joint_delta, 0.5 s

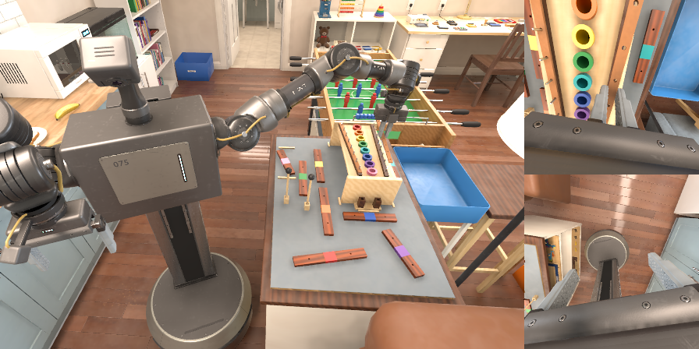R joints 140 25 -94 126 -75 46 -165, 359 -146 381, 0 0 -100, 0 -100 0, 110. L joints 29 119 -82 54 -62 48 14, 14 866 218, 0 0 -100, 46 89 0, 13. Torso joints 746. Base. Camera 764 92 866, -70 24 -67, 33 95 0

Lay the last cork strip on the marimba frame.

R500499500500500500501500 L537481472499513472511495 B500500500
